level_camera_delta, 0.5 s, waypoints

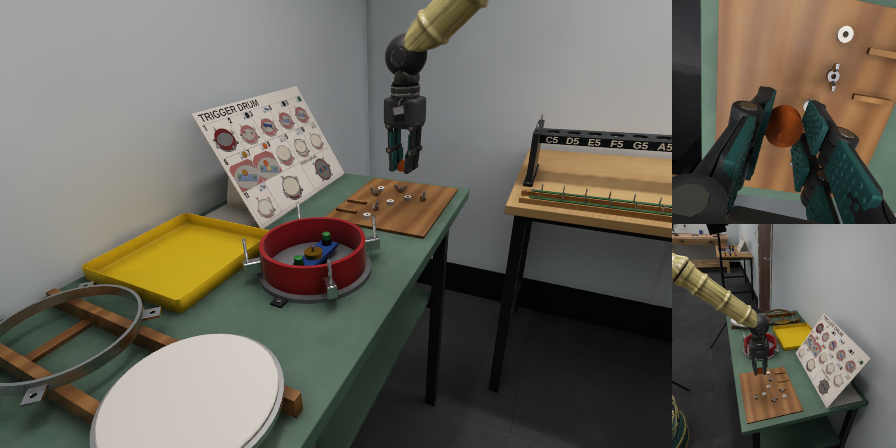R 142 298 919, 0 100 0, -81 0 58, 26. Base. Camera 417, -3 44 90, 100 6 0

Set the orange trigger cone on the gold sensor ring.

R371501347499500500474 B500500500
